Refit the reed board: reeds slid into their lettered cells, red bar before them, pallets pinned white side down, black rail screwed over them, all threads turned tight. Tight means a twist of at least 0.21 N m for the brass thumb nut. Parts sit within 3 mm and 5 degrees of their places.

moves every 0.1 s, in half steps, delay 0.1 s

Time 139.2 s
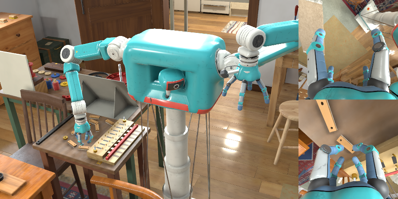C530 R398778622497600501597504476034t500476623i523500623m500524623r476500623e391672670 L580651507501600500410501544126t500573623i573500623m500427623r427500623e642608542

R497516501500500500500
hold
hold
hold
Rt500489502i496500501m500496501r504500501
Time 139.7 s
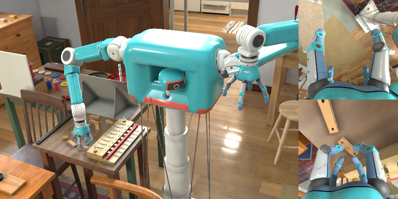C530 R398780622496600501597504477034t500476623i523500623m500524623r476500623e392675670 L580651507501600500410501544126t500573623i573500623m500427623r427500623e642608542

Rt500487503m500492497
Rt500486502i496500500m500492497
Rt500486501i497500500m500492497r504500500
Rt500486500m500492496
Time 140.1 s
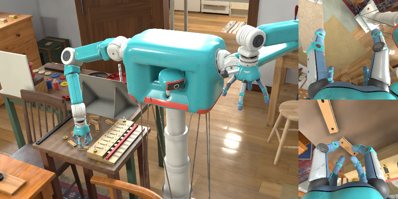C530 R398780622496600501597504477041t500463625i520500624m500517621r479500624e392675670 L580651507501600500410501544126t500573623i573500623m500427623r427500623e642608542

Rt500486499m500492496
Rt500486499m500492496
Rt500486498m500493496
Rt500486497m500493495
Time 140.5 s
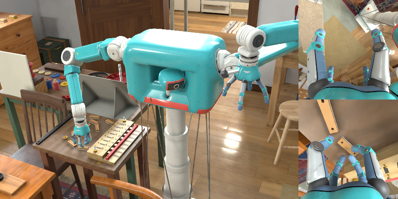C530 R398780622496600501597504477049t500446625i519500624m500508617r482500624e392675670 L580651507501600500410501544126t500573623i573500623m500427623r427500623e642608542

Rt500486496m500493495
Rt500486496m500493495
Rt500487495m500493495
Rt500483493m500487488
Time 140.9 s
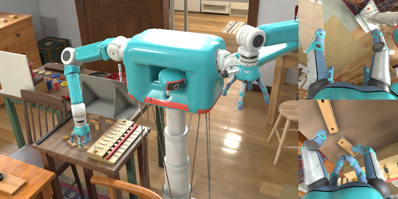C530 R398780622496600501597504477059t500428620i519500624m500500611r482500624e392675670 L580651507501600500410501544126t500573623i573500623m500427623r427500623e642608542

Rt500485493m500488488
Rt500488494m500489487
Rt500490494m500490486
R500504500t500492495m500493488
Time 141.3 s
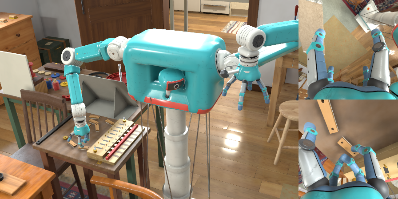C530 R398780622496600501597504477063t500411613i519500624m500487598r482500624e392675670 L580651507501600500410501544126t500573623i573500623m500427623r427500623e642608542

R499516502t500493495m500496490
R499528504t500493495m500498492
R501530504t500493494m500500493
R499526504t500496496m500500494
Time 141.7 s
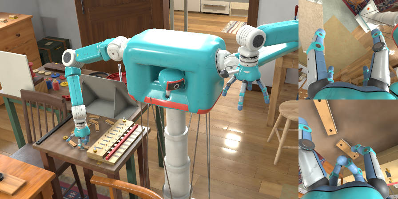C530 R398784622496600501597504477067t500401606i519500624m500482586r482500624e393677670 L580651507501600500410501544126t500573623i573500623m500427623r427500623e642608542

R499516502t500499499m500501494
hold
Rt500500499
Rt500500499
Ri492500500r508500500
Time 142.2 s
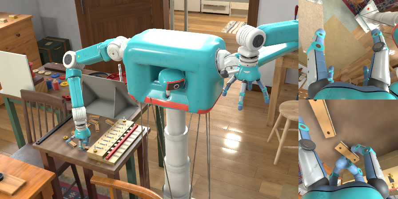C530 R397786622496600501597504477070t500399604i519500624m500483579r482500624e393680669 L580651507501600500410501544126t500573623i573500623m500427623r427500623e642608542

Rt500496496i490500498r510500498
R500504500i489500498r511500498
Ri487500496r513500496
Rr513500495
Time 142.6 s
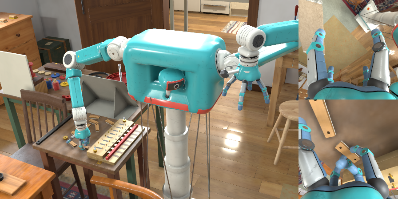C530 R398786622496600501597504477069t500401605i515500624m500483579r485500624e393680669 L580651507501600500410501544126t500573623i573500623m500427623r427500623e642608542

Ri487500495
R500504500
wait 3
R500484500
R504462499
R516442497500506500500
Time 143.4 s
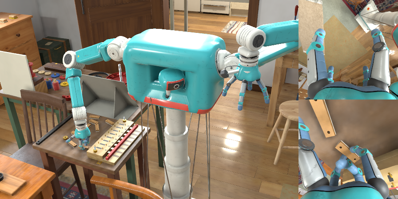C530 R398785622496600501597504477071t500399604i515500625m500483579r486500625e393679670 L580651507501600500410501544126t500573623i573500623m500427623r427500623e642608542

R534432495500514500500
R559444489500520500500
R580464484500522500500
R586486484501522498500
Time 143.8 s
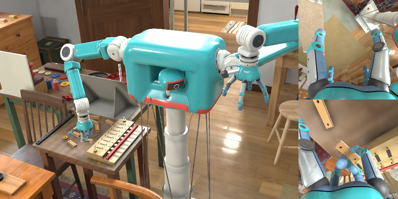C530 R405772621496600501595504469071t500399603i515500625m500483579r486500625e392671672 L580651507501600500410501544126t500573623i573500623m500427623r427500623e642608542

R579502486501520498500
R559514489500512500500
R538516494
R518512498500502500500
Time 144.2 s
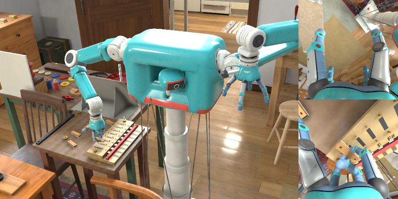C530 R422771618497600501590504456071t500399603i515500625m500483579r486500625e396681673 L580651507501600500410501544126t500573623i573500623m500427623r427500623e642608542

hold
hold
R500502500
hold
R501504498500498500500
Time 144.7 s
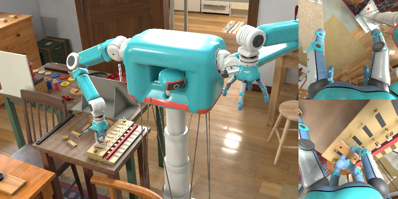C530 R424772618497600501589504455071t500399603i515500625m500483579r486500625e397684673 L580651507501600500410501544126t500573623i573500623m500427623r427500623e642608542

R501504496501498503500
R501508498
R502512501
R500514500
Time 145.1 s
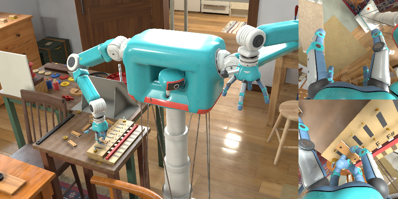C530 R424773617496600502590505456071t500398603i515500625m500483579r486500625e397685672 L580651507501600500410501544126t500573623i573500623m500427623r427500623e642608542

R500514500
R500514500
R500512500
R500508500
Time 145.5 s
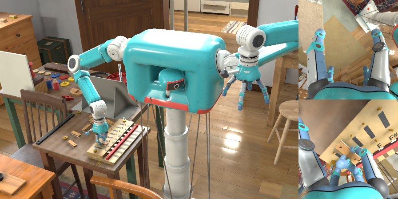C530 R424775617496600502590505456071t500398603i515500625m500483579r486500625e398686672 L580651507501600500410501544126t500573623i573500623m500427623r427500623e642608542

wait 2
Ri502500500r498500500
Ri504500500r496500500
Ri505500500r495500500
hold
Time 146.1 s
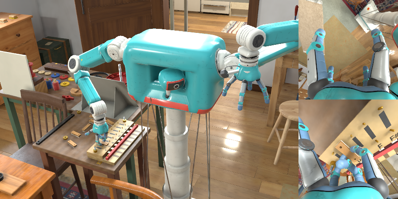C530 R424776617496600502590505456071t500398603i516500626m500483579r485500625e398687672 L580651507501600500410501544126t500573623i573500623m500427623r427500623e642608542

Ri501500499r499500499
Ri499500499
Ri499500498
Rr500500499
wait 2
R499482504
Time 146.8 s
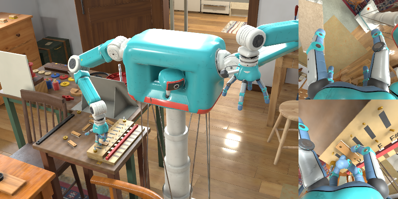C530 R424776617496600502590505456071t500398603i518500623m500483579r482500624e398687672 L580651507501600500410501544126t500573623i573500623m500427623r427500623e642608542

R497462509
R490456528500502500500
R484464552500508500500
R477480577501524503500
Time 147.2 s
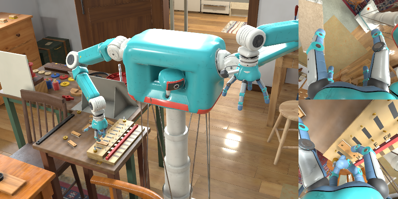C530 R423769620495600502589505456071t500398603i518500623m500483579r482500623e396680674 L580651507501600500410501544126t500573623i573500623m500427623r427500623e642608542

R472494596505542504500
R467502605504552506500
R464504608506556506500
R466502609506558506500
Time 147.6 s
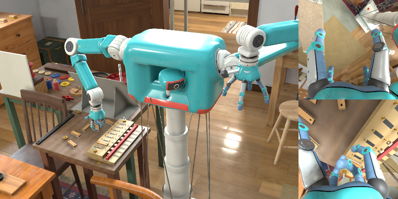C530 R418766637494600505577508437071t500398603i518500623m500483579r482500623e396663682 L580651507501600500410501544126t500573623i573500623m500427623r427500623e642608542

R467504605507558505500
R471510594507554505500
R474520580508546503500
R483544553506534502500
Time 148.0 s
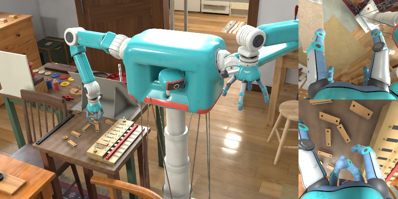C530 R410767662494599513539514409071t500398603i518500623m500483579r482500623e397651685 L580651507501600500410501544126t500573623i573500623m500427623r427500623e642608542

R492564529504524501500e525552530
R498562512502514501500
R499546504
R500526500
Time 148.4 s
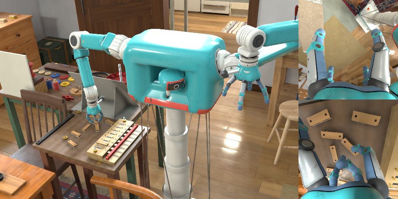C530 R408776670496599516521517404071t500398603i518500623m500483579r482500623e402660690 L580651507501600500410501544126t500573623i573500623m500427623r427500623e642608542

hold
hold
hold
R503516499
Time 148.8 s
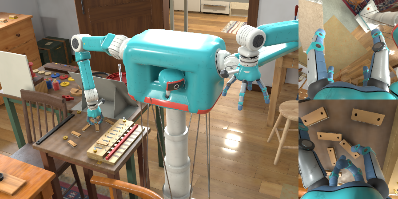C530 R408781670496599517521517404071t500398603i518500623m500483579r482500623e403663690 L580651507501600500410501544126t500573623i573500623m500427623r427500623e642608542

R504528499
R504530499
R503526499
R501518498
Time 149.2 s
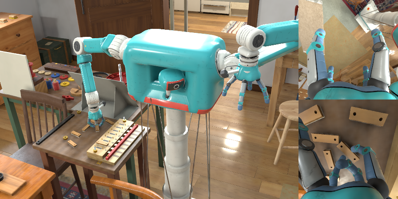C530 R408785670496599517521517404071t500398603i518500623m500483579r482500623e404667691 L580651507501600500410501544126t500573623i573500623m500427623r427500623e642608542

hold
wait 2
Ri490500499r510500499
hold
Ri489500498r511500498
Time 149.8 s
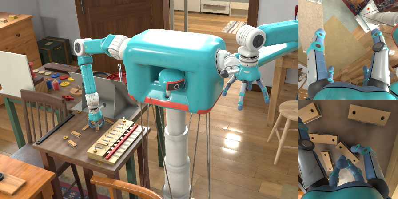C530 R409787670496599517521517404071t500398603i518500623m500483579r482500623e405670691 L580651507501600500410501544126t500573623i573500623m500427623r427500623e642608542

Ri488500496r512500496
Ri486500495r514500495
hold
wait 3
R502480501
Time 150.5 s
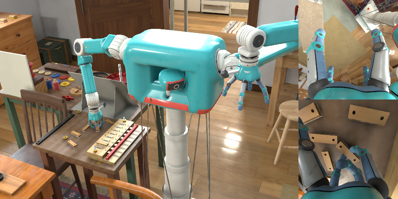C530 R409786670496599517521517404071t500398603i514500626m500483579r486500626e405669691 L580651507501600500410501544126t500573623i573500623m500427623r427500623e642608542

R508454496500494500500
R530434487500470500500
R557428476500444500500
R587448465500424500500
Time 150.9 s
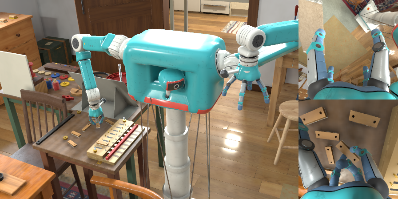C530 R411777669495599516530517406071t500398603i514500626m500483579r486500626e403661690 L580651507501600500410501544126t500573623i573500623m500427623r427500623e642608542

R606474459500416500500
R606494457498420499500
R595506459498428499500
R570514470500454500500
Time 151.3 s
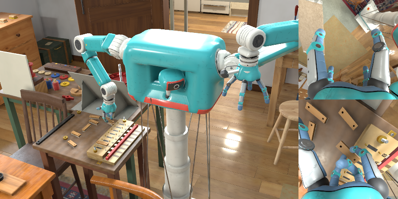C530 R430770662487598512572517433071t500398603i514500626m500483579r486500626e407667694 L580651507501600500410501544126t500573623i573500623m500427623r427500623e642608542

R548516479500478500500
R522512491
hold
hold
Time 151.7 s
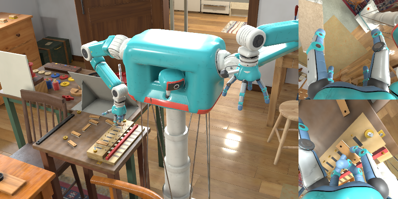C530 R443772656484598507589517457071t500398603i514500626m500483579r486500626e413677695 L580651507501600500410501544126t500573623i573500623m500427623r427500623e642608542

hold
R501504498
R499504497
R499506497
R499510497
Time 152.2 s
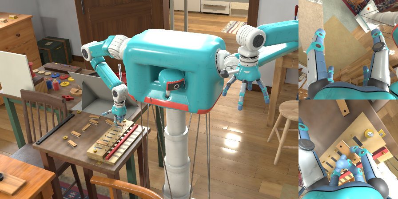C530 R443772656484598507589517457071t500398603i514500626m500483579r486500626e413678695 L580651507501600500410501544126t500573623i573500623m500427623r427500623e642608542

R501514498
R500514500
R499514502
R500514500
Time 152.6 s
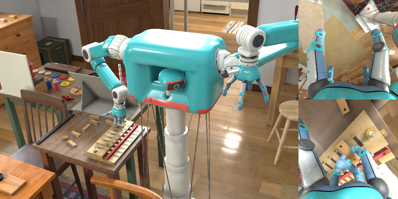C530 R443774655484599507589517457071t500398603i514500626m500483579r486500626e414679695 L580651507501600500410501544126t500573623i573500623m500427623r427500623e642608542

R500512500
hold
hold
hold
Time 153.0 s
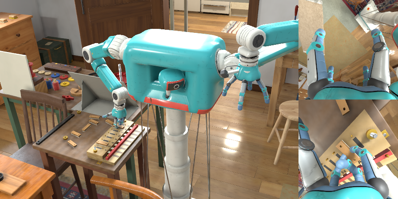C530 R443776655484599507589517457071t500398603i514500626m500483579r486500626e414680695 L580651507501600500410501544126t500573623i573500623m500427623r427500623e642608542

Ri503500500r497500500
Ri505500500r495500500
Ri506500500r494500500
Ri503500500r497500500
Ri500500499r500500499
R500502500i499500498r501500498
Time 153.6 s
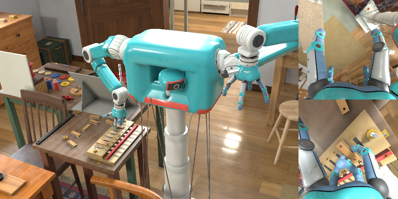C530 R443776655484599507589517457071t500398603i518500624m500483579r482500624e414680695 L580651507501600500410501544126t500573623i573500623m500427623r427500623e642608542

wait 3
R492482497
R479464493502502501500
R453468483500514500500r500500499
R425484471498532499500i500500499
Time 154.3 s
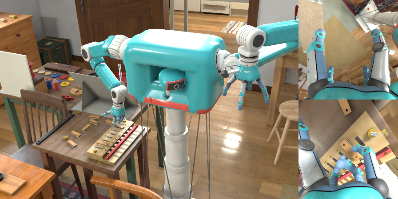C530 R441772655484598508588518457071t500398603i518500624m500483579r482500624e412677694 L580651507501600500410501544126t500573623i573500623m500427623r427500623e642608542

R411494469497556497500
R408500467497574497500
R411502469495582496500
R411502469495586496500
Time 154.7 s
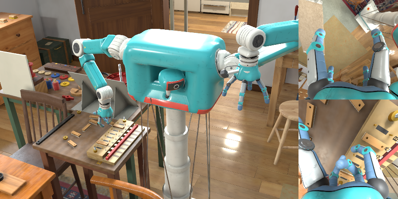C530 R426769649489599510571515431071t500398603i518500623m500483579r482500623e403669689 L580651507501600500410501544126t500573623i573500623m500427623r427500623e642608542

R410502468494586498500
R411504469494584500500
R413504471494584500500
R413502471494584500500
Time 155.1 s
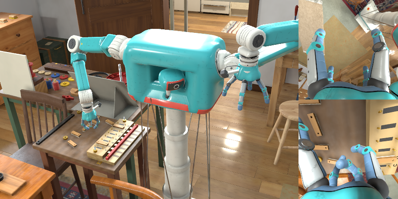C530 R404769641498599510508510401071t500398603i518500623m500483579r482500623e398664685 L580651507501600500410501544126t500573623i573500623m500427623r427500623e642608542

R411502469493586502500
R417508471495582502500
R431528478497566503500
R450550484497548503500
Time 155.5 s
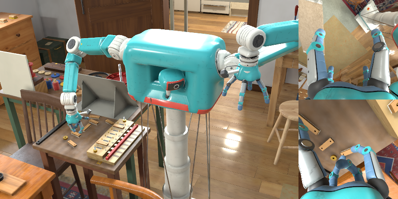C530 R388769635502600505454506412071t500398603i518500623m500483579r482500623e398667683 L580651507501600500410501544126t500573623i573500623m500427623r427500623e642608542

R474554491499526502500
R491546497
R498526499499502502500
R502510501
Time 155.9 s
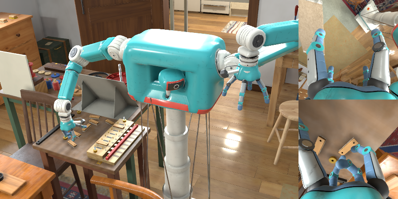C530 R378779632502600503429504430071t500398603i518500623m500483579r482500623e400679680 L580651507501600500410501544126t500573623i573500623m500427623r427500623e642608542

hold
R500502500500498500500
hold
hold
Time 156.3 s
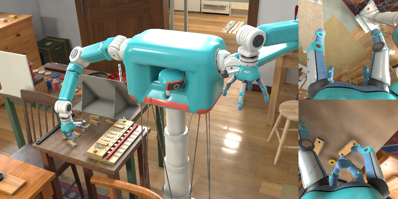C530 R379780632502600503428503430071t500398603i518500623m500483579r482500623e400680680 L580651507501600500410501544126t500573623i573500623m500427623r427500623e642608542

Rt500507506i510500500r490500500
Rt500500501i511500500r489500500
Rt500499499i512500501r488500501
Ri513500501r487500501
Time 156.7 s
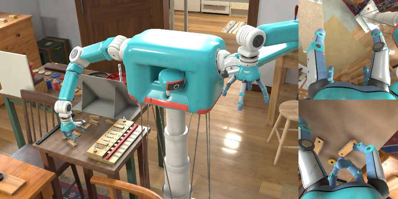C530 R378780632502600503429503430068t500401606i526500623m500483579r474500623e400680680 L580651507501600500410501544126t500573623i573500623m500427623r427500623e642608542

Rt500500499i513500500r487500500
Rt500500499i513500500r487500500
Rt500499499
hold
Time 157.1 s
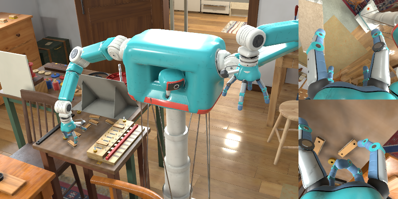C530 R378780632502600503429503430066t500403607i538500623m500483579r462500623e400680680 L580651507501600500410501544126t500573623i573500623m500427623r427500623e642608542

hold
hold
R499516502
R499530502500502500500
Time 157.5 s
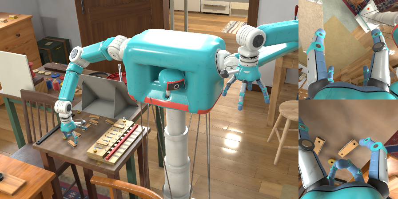C530 R378780632502600503429503430071t500399603i543500623m500483579r457500623e400680680 L580651507501600500410501544126t500573623i573500623m500427623r427500623e642608542

R499532502
R499528502
hold
R500506500
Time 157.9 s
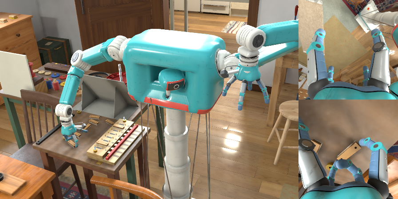C530 R378786633502600503428503430071t500398603i543500623m500483579r457500623e401684679 L580651507501600500410501544126t500573623i573500623m500427623r427500623e642608542

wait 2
Ri486500500r514500500
hold
Ri486500500r514500500
Ri485500498r515500498
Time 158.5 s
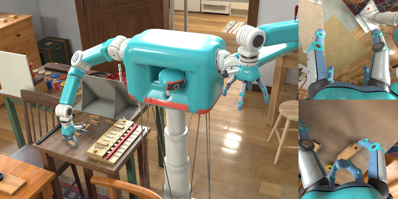C530 R378786632502600503428503430071t500398603i538500625m500483579r461500625e401685679 L580651507501600500410501544126t500573623i573500623m500427623r427500623e642608542

Ri484500498r516500498
Rr516500497
hold
hold
Ri485500497
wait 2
R503484497
R513462494
R535448480498492499500
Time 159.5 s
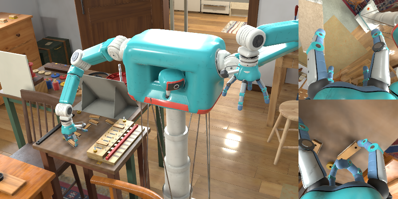C530 R379783632502600503428503430071t500398603i538500625m500483579r462500625e401684679 L580651507501600500410501544126t500573623i573500623m500427623r427500623e642608542

R558448468499484497500
R579458456500478500500
R592472450500476500500
R598482446500474500500
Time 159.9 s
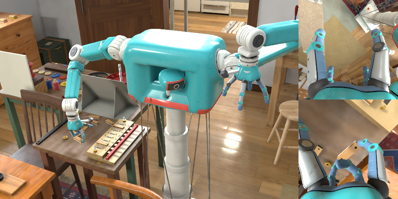C530 R393773625502600503438503422071t500398603i538500625m500483579r462500625e399677681 L580651507501600500410501544126t500573623i573500623m500427623r427500623e642608542

R598488446500474500500
R590494449500478500500
R579500456501482498500
R558506468501488498500
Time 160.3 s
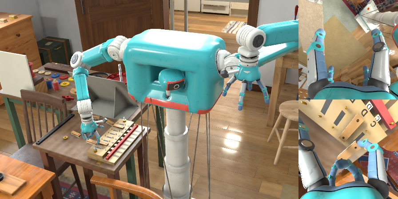C530 R413770614501600503452503412071t500398603i538500625m500483579r462500625e401686677 L580651507501600500410501544126t500573623i573500623m500427623r427500623e642608542

R537510479498494499500
R518508491
R505504498
hold
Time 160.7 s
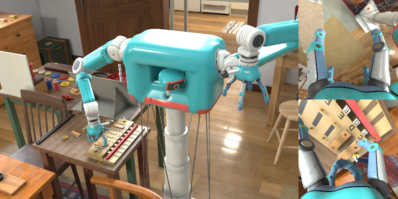C530 R420771610501600502456503410071t500398603i538500625m500483579r462500625e403693674 L580651507501600500410501544126t500573623i573500623m500427623r427500623e642608542

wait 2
R499506502502500501500
R499508502
R500510500502500501500
R501512498
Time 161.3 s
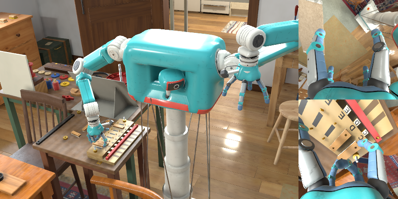C530 R420772610501600503456503410071t500398603i538500625m500483579r462500625e403693673 L580651507501600500410501544126t500573623i573500623m500427623r427500623e642608542

R500514500
R500514500
R500514500
R500512500
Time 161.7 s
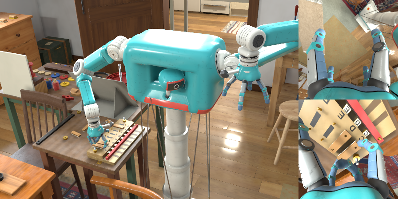C530 R420774610501600504456504410071t500398603i538500625m500483579r462500625e404695673 L580651507501600500410501544126t500573623i573500623m500427623r427500623e642608542

R500508500
hold
hold
Ri505500500r495500500
Ri508500500r492500500
